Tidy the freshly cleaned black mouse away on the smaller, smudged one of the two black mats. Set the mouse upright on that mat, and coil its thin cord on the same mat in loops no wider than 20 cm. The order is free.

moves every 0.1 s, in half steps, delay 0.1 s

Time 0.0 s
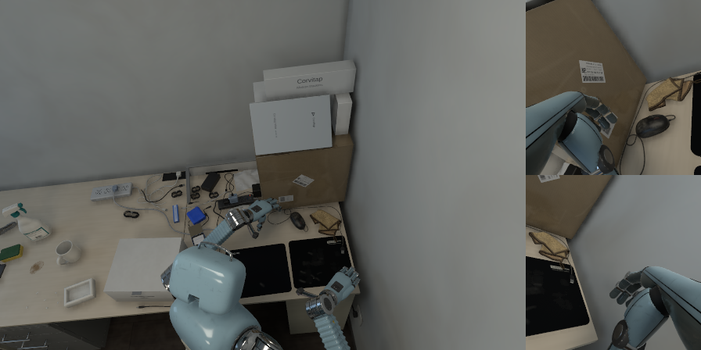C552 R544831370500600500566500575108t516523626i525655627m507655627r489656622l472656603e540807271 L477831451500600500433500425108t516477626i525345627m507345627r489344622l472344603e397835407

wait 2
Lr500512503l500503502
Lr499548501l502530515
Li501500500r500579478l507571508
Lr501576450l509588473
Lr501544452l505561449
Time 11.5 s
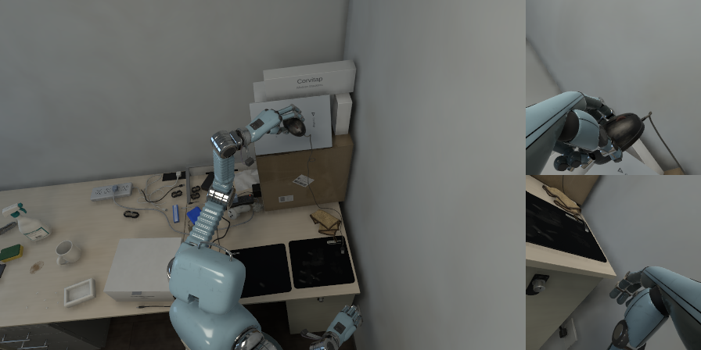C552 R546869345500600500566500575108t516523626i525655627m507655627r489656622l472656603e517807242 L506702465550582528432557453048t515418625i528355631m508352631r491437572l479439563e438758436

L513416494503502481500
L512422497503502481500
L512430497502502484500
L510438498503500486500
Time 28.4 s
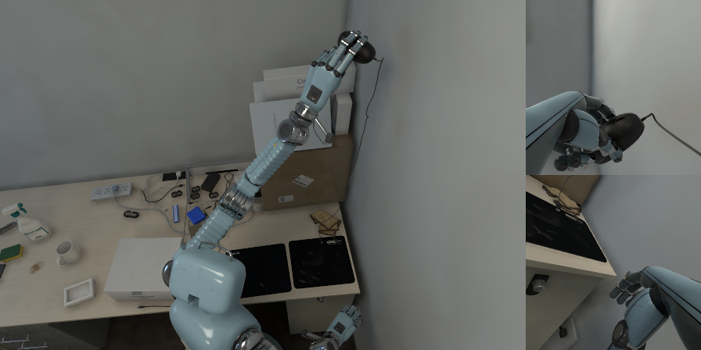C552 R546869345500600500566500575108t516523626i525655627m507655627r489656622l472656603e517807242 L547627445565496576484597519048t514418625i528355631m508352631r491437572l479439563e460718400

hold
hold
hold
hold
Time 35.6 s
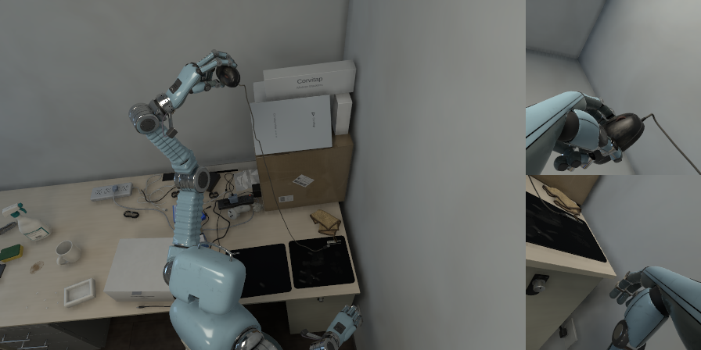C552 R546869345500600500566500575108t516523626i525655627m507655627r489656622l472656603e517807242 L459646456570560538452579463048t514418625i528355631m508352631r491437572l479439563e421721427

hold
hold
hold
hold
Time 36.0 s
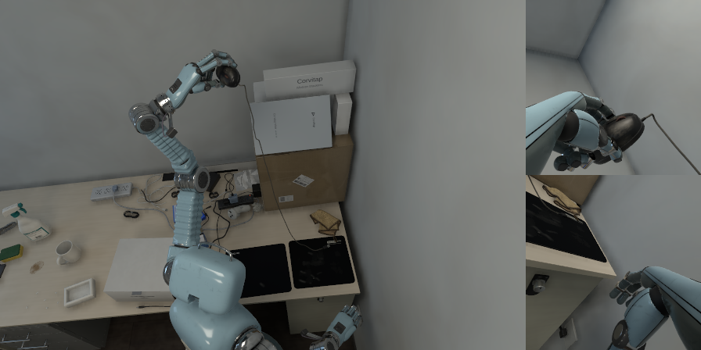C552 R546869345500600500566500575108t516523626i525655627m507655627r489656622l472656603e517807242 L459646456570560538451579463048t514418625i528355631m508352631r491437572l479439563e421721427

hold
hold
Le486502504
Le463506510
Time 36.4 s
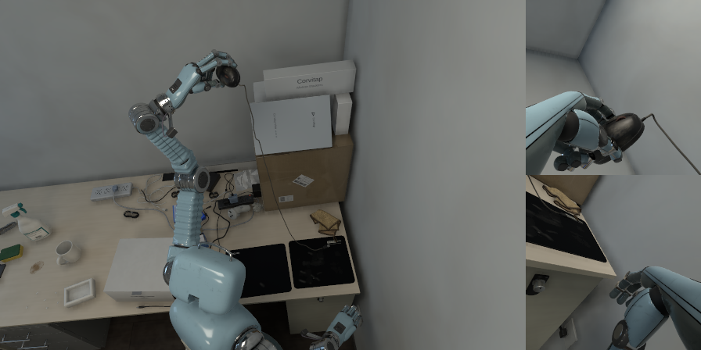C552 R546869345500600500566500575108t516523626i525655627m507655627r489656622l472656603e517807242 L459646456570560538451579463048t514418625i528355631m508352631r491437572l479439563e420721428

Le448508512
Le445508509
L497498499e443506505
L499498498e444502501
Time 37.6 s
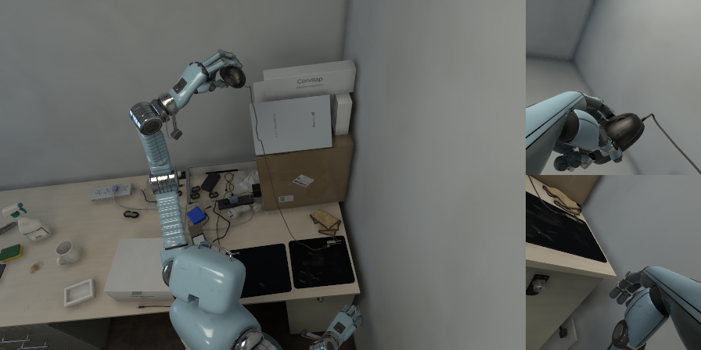C552 R546869345500600500566500575108t516523626i525655627m507655627r489656622l472656603e517807242 L466644450562566543445575463048t514418625i528355631m508352631r491437572l479439563e401715424

L573506453491500515500
L579510452489502514500
L581512450486502513500
L578514448482502510500
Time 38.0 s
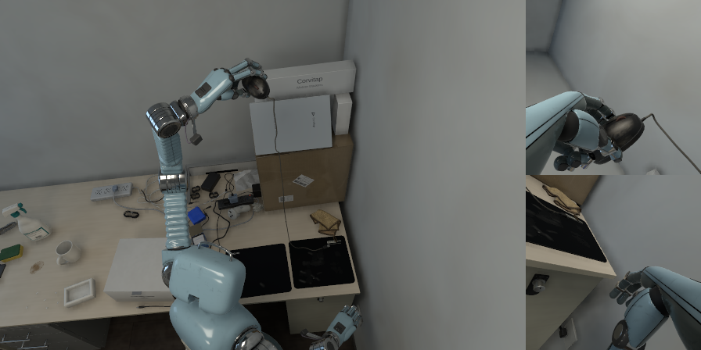C552 R546869345500600500567500575108t516523626i525655627m507655627r489656622l472656603e517807242 L483647439554576536437565458048t514418625i528355631m508352631r491437572l479439563e413707417

L578516448480500509500
L576516449477498508500
L577516447478496505500
L576518445479496503500
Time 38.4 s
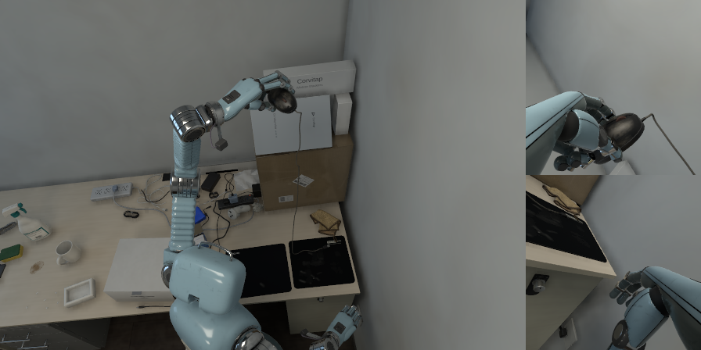C552 R546869345500600500567500575108t516523626i525655627m507655627r489656622l472656603e517807242 L500651427549584523434553447048t514418625i528355631m508352631r491437572l479439563e425702408

L576520445481494502500
L574518444483492501500
L575518441485492500500
L575520443488492497500e543492448
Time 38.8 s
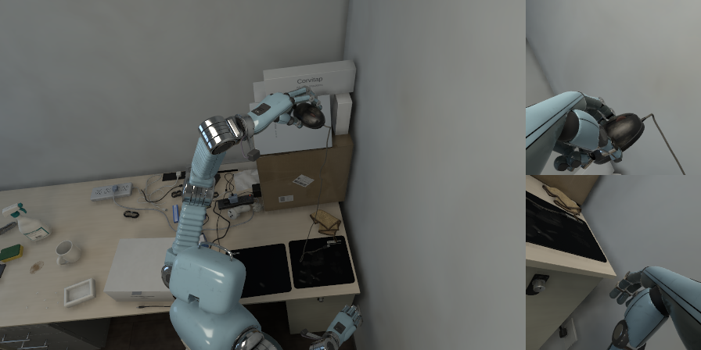C552 R546869345500600500567500575108t516523626i525655627m507655627r489656622l472656603e517807242 L517656414547588513436543436048t514418625i528355631m508352631r491437572l479439563e437699396

L576520445491492495500
L574520446495494493500
L575520443499494492500
L579528457501492493500
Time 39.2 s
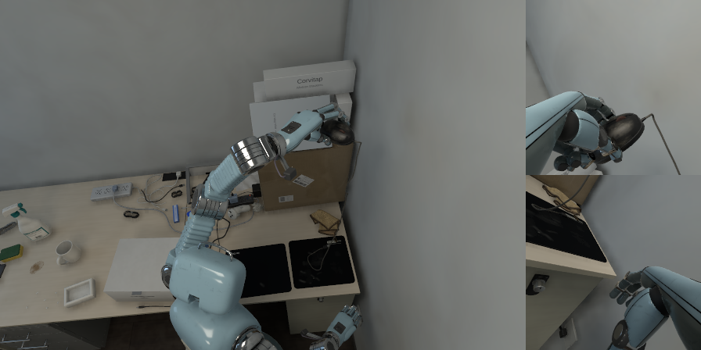C552 R546869345500600500566500575108t516523626i525655627m507655627r489656622l472656603e517807242 L535661401550586511442543431048t514418625i528355631m508352631r491437572l479439563e447699385

L581546480500490496500
L573558503499488498500
L556558519497486499500
L537552530496484500500
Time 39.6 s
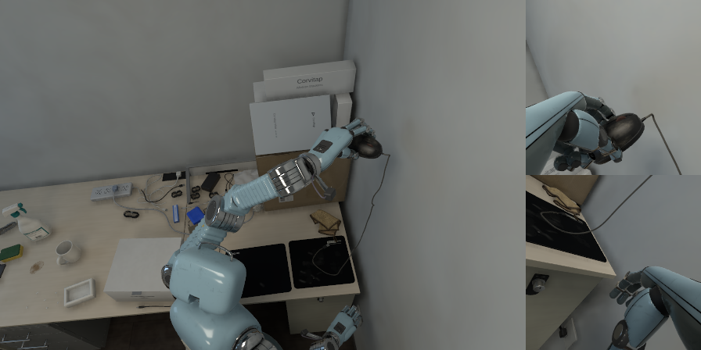C552 R546869345500600500567500575108t516523626i525655627m507655627r489656622l472656603e517807242 L551672401549586515449543425048t514418625i528355631m508352631r491437572l479439563e457705379

L519550538495484502500
L501550548491482504500
L486548558487482506500
L471546563484482509500
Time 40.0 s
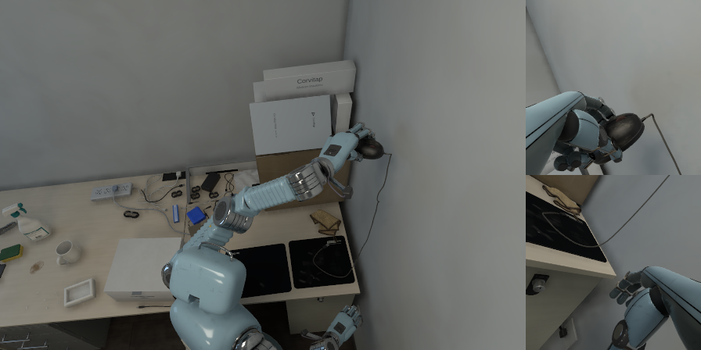C552 R546869345500600500566500575108t516523626i525655627m507655627r489656622l472656603e517807242 L552684411545588516459536416048t514418625i528355631m508352631r491437572l479439563e460709384

L455546566481480511500e485502541
L444546566478480510500e476500550
L433544566475480509500
L429546566474480509500
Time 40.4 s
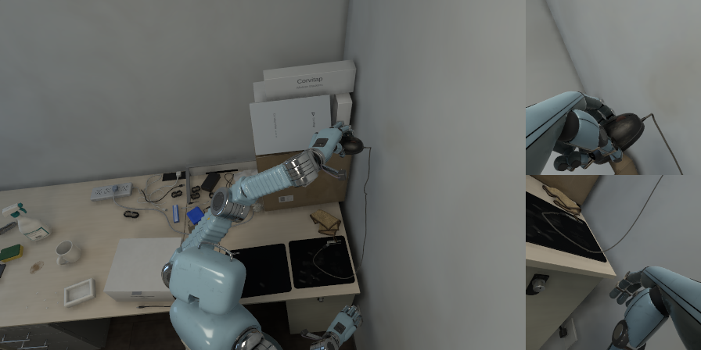C552 R546869345500600500566500575108t516523626i525655627m507655627r489656622l472656603e517807242 L540695425537593507471519406048t514418625i528355631m508352631r491437572l479439563e456710395

L423544560473482508500
L421544554471486504500
L418546551469488503500e451516567
L421548543469490503500e437508560
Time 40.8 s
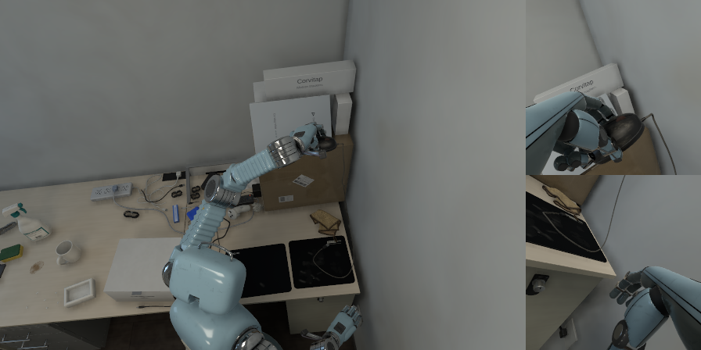C552 R546869345500600500566500575108t516523626i525655627m507655627r489656622l472656603e517807242 L523705437534594491482497402048t514418625i528355631m508352631r491437572l479439563e447714410

L425548533470492500500e428506555
L433548521468494497500e427506547
L441548510466494497500e429510538
L448548496466496497500e435508531
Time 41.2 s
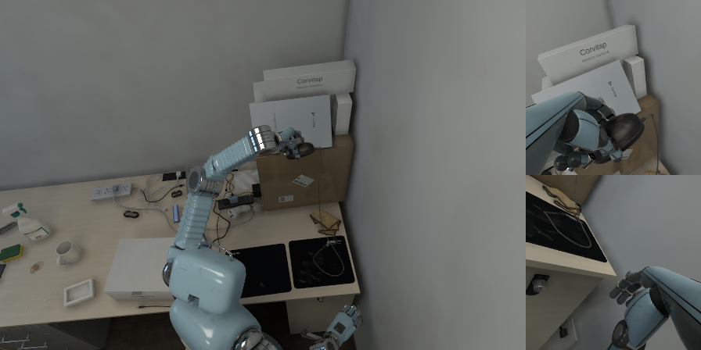C552 R546869345500600500566500575108t516523626i525655627m507655627r489656622l472656603e517807242 L509716441537588471487474404048t514418625i528355631m508352631r491437572l479439563e430717422

L460546483468496497500e443508525
L467546471471496498500e451506517
L477546458471496499500e458500510
L486542449472498501500e468494501
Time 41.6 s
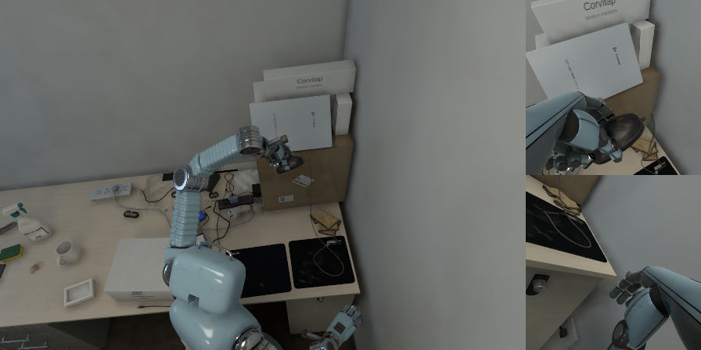C552 R546869345500600500566500575108t516523626i525655627m507655627r489656622l472656603e517807242 L501727435540579453490453412048t514418625i528355631m508352631r491437572l479439563e418718426

L495538443475498502500e482494499
L499532444477496503500
L504524450478496501500
L504516465485496500500
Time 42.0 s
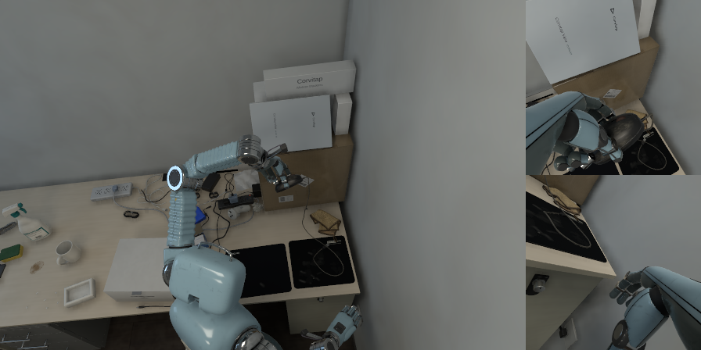C552 R546869345500600500566500575108t516523626i525655627m507655627r489656622l472656603e517807242 L501735422541570441494438422048t514418625i528355631m508352631r491437572l479439563e416719427

L502506484493498499500
L500498496497500499500
hold
hold
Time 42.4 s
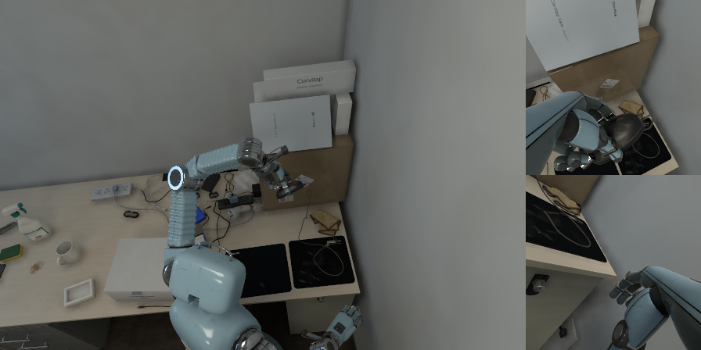C552 R546869345500600500566500575108t516523626i525655627m507655627r489656622l472656603e517807242 L501735420542567439494435424048t514418625i528355631m508352631r491437572l479439563e416719427

hold
hold
hold
hold
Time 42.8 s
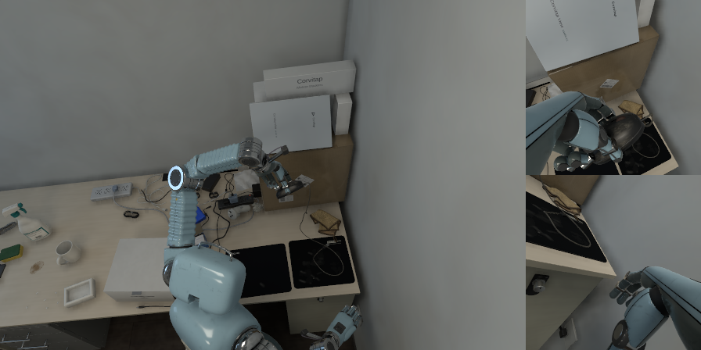C552 R546869345500600500566500575108t516523626i525655627m507655627r489656622l472656603e517807242 L501735420542567439494435424048t514418625i528355631m508352631r491437572l479439563e416719427

hold
L499500498
hold
hold
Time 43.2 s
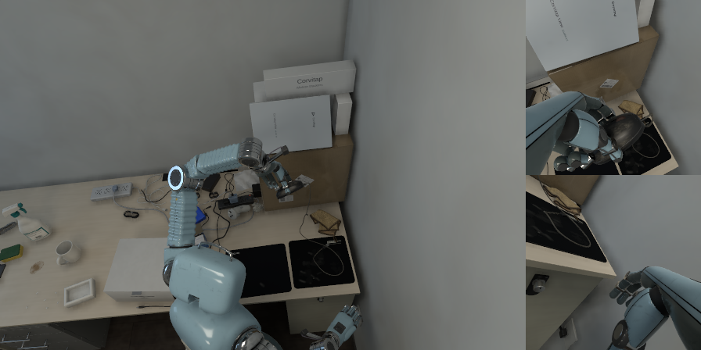C552 R546869345500600500566500575108t516523626i525655627m507655627r489656622l472656603e517807242 L501735420542567439494435424048t514418625i528355631m508352631r491437572l479439563e416719427

hold
hold
hold
hold
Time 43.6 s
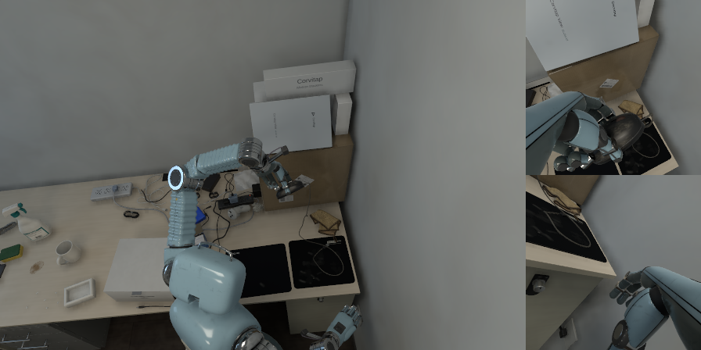C552 R546869345500600500566500575108t516523626i525655627m507655627r489656622l472656603e517807242 L501735420542567439494435424048t514418625i528355631m508352631r491437572l479439563e416719427

hold
hold
hold
hold
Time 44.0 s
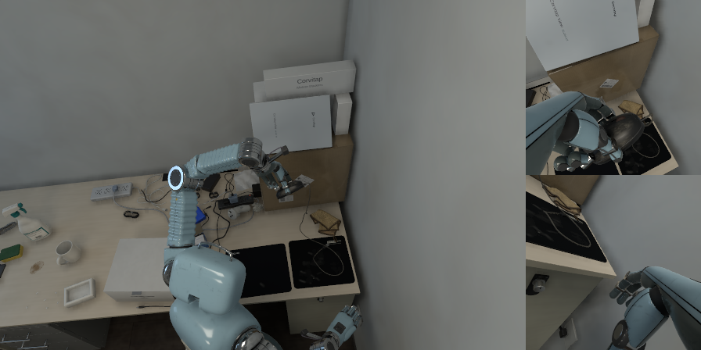C552 R546869345500600500566500575108t516523626i525655627m507655627r489656622l472656603e517807242 L501735420542567439494435424048t514418625i528355631m508352631r491437572l479439563e416719427

hold
hold
hold
hold
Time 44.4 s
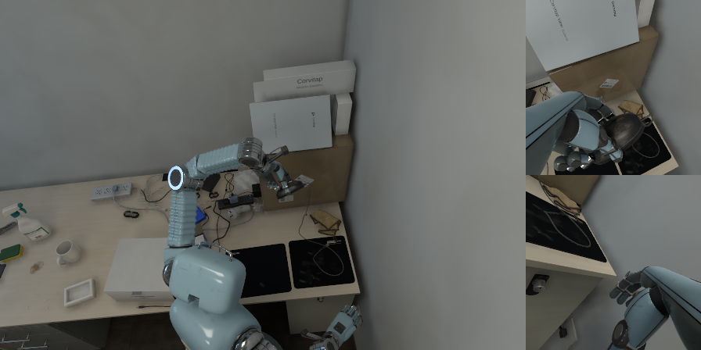C552 R546869345500600500566500575108t516523626i525655627m507655627r489656622l472656603e517807242 L501735420542567439494435424048t514418625i528355631m508352631r491437572l479439563e416719427

L502508484494498501500
L506516464488496503500
L512526449487500506500
L519534435486506508500
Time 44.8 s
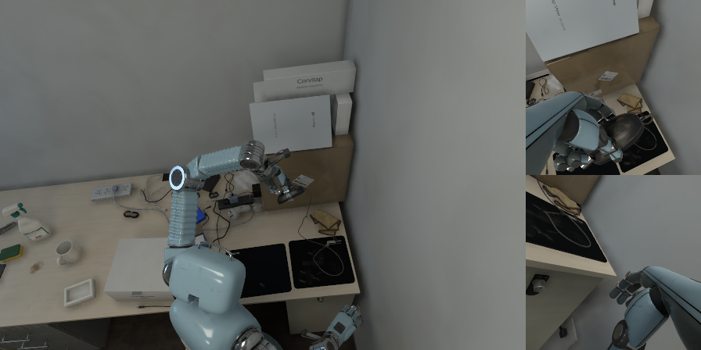C552 R546869345500600500566500575108t516523626i525655627m507655627r489656622l472656603e517807242 L503739413541564435496430429048t514418625i528355631m508352631r491437572l479439563e418720427

L528540424489512509500
L538544418491516510500
L548546420491518508500
L555546426490516507500e564508483
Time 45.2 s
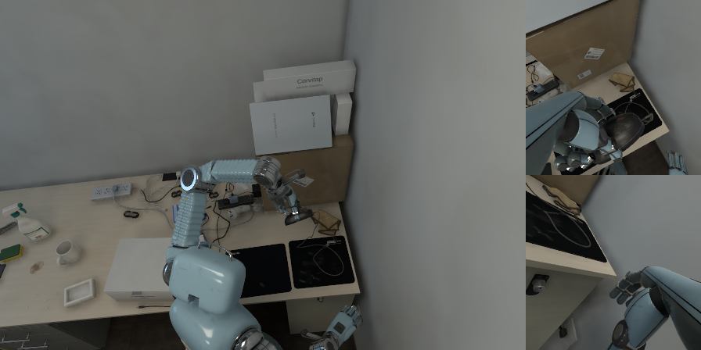C552 R546869345500600500567500575108t516523626i525655627m507655627r489656622l472656603e517807242 L511748395529561427494424435048t514418625i528355631m508352631r491437572l479439563e430722426

L562546432489512505500
L567548438490508502500
L575550447489502500500
L579552457490496498500
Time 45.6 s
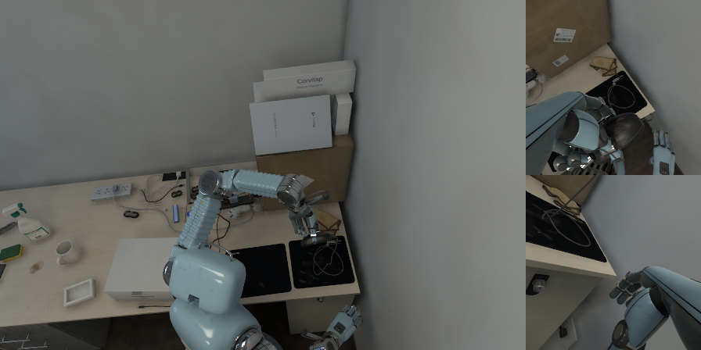C552 R546869345500600500567500575108t516523626i525655627m507655627r489656622l472656603e517807242 L525759381522556420493419442048t514418625i528355631m508352631r491437572l479439563e445726420

L579554470492492497500
L579554485494490496500
L571554504498486496500
L563556520500482496500
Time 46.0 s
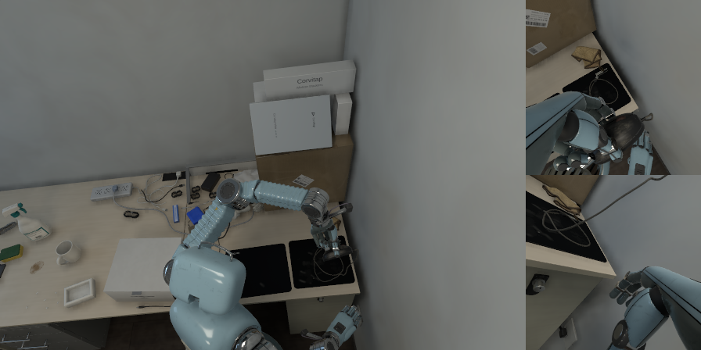C552 R546869345500600500567500575108t516523626i525655627m507655627r489656622l472656603e517807242 L543771376528552419496417445048t514418625i528355631m508352631r491437572l479439563e458733415

L551554537502480495500e521522493
L540554550505478496500
L526552559507478497500
L517554564509478500500
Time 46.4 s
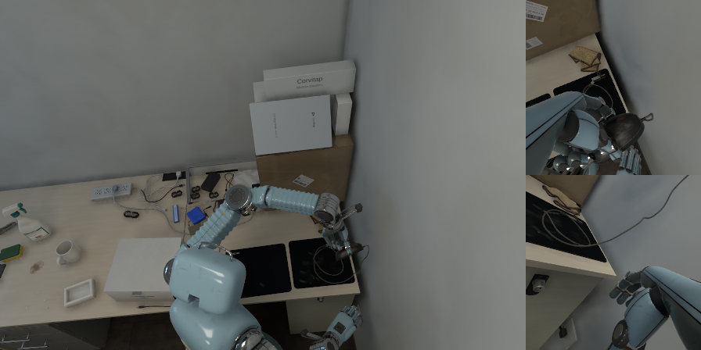C552 R546869345500600500566500575108t516523626i525655627m507655627r489656622l472656603e517807242 L553784386541553426503418443048t514418625i528355631m508352631r491437572l479439563e462738414

L509552566510478502500
L503552562511480504500
L496550556511482506500
L492548547510484509500
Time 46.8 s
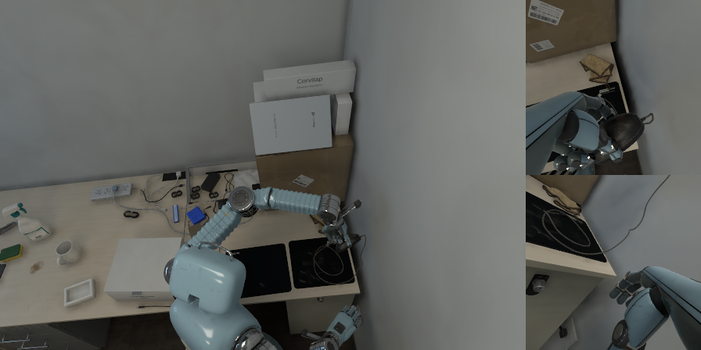C552 R546869345500600500566500575108t516523626i525655627m507655627r489656622l472656603e517807242 L554796400549560437514423438048t514418625i528355631m508352631r491437572l479439563e463743416

L489548540510484513500
L488548532511486515500
L486546528512486517500e519510483
L480546529511486519500e520510480
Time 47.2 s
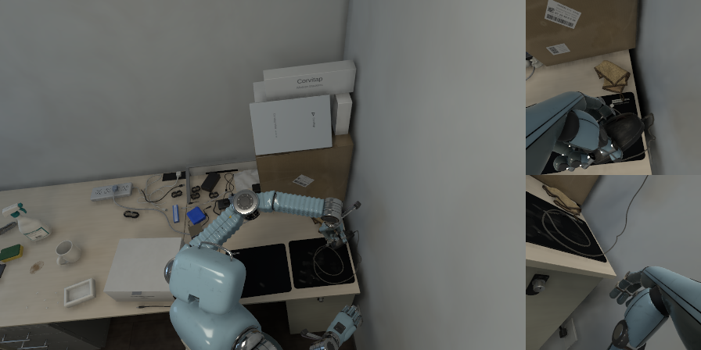C552 R546869345500600500566500575108t516523626i525655627m507655627r489656622l472656603e517807242 L552807408549570447530430435048t514418625i528355631m508352631r491437572l479439563e466747413

L478544525509486520500
L476546526509486520500
L475548528509488520500
L477548527511488519500
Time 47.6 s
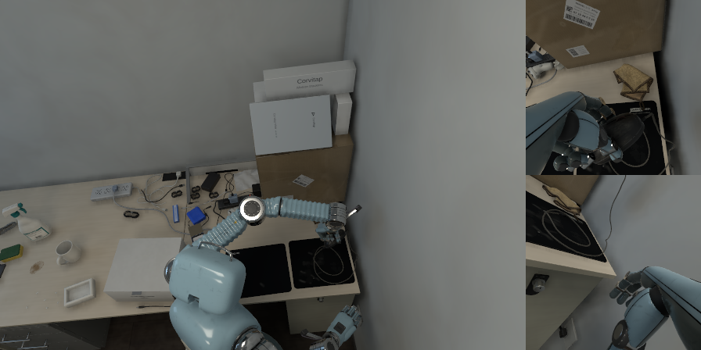C552 R546869345500600500566500575108t516523626i525655627m507655627r489656622l472656603e517807242 L546818415542580456546440435048t514418625i528355631m508352631r491437572l479439563e470752409

L479550527512488517500
L481552521512488517500
L481552517514488516500
L480554509515488515500
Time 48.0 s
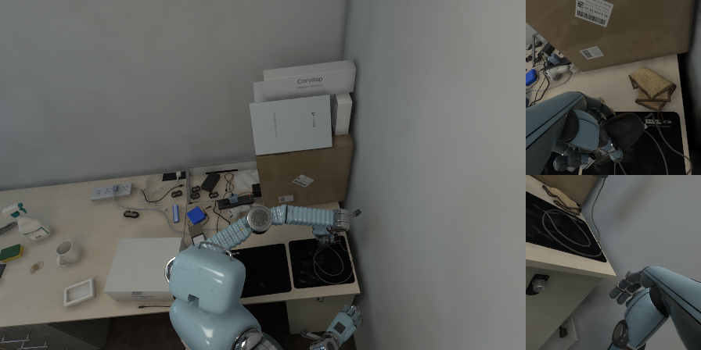C552 R546869345500600500566500575108t516523626i525655627m507655627r489656622l472656603e517807242 L542831420534588467559453435048t514418625i528355631m508352631r491437572l479439563e475760404

L478554494518486516500
L475556483519486518500
L469554470519486518500
L465554459516486517500
